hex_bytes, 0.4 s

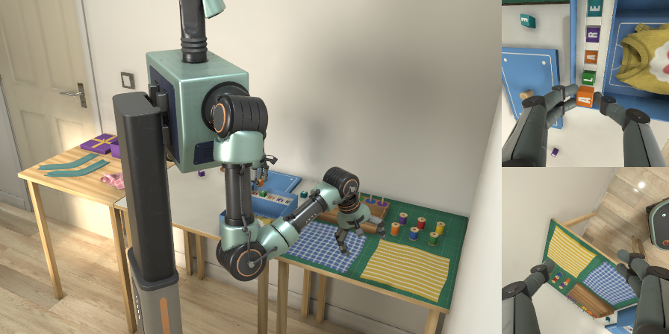R 319 770 1082, 38 91 18, -92 40 -5, 92, tips 0 -55 146, 12 54 147, -12 54 147. L 35 883 1667, 9 98 18, -45 20 -87, 20, tips 0 18 145, 12 -18 146, -12 -19 146. Base. Camera 1819, 0 44 90, 100 0 0

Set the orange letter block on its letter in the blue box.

8057FF801800800800453800800800800800800800800800A3F8088CD81581E831F57800800800800800800800800800800800800
